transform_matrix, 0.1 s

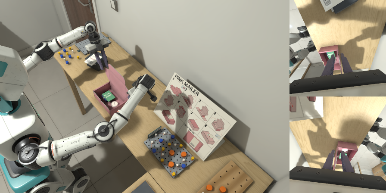R 617 -173 157, -2 49 -87, -100 -2 2, 28. L 618 120 176, -3 -34 -94, 100 -3 -2, 26. Base. Camera 187 -803 1125, 39 47 -79, 77 -64 0
right matrix: 0.006 -1.000 -0.023 0.617 -0.874 -0.016 0.487 -0.173 -0.487 0.018 -0.873 0.157; gripper: 0.028
left matrix: 0.019 1.000 -0.025 0.618 0.939 -0.026 -0.343 0.120 -0.343 -0.017 -0.939 0.176; gripper: 0.026
base: 0.000 0.000 0.000

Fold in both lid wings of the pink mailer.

right matrix: 0.015 -0.999 -0.038 0.619 -0.874 -0.031 0.485 -0.162 -0.486 0.026 -0.874 0.136
left matrix: 0.027 0.999 -0.042 0.621 0.938 -0.040 -0.344 0.114 -0.345 -0.030 -0.938 0.160
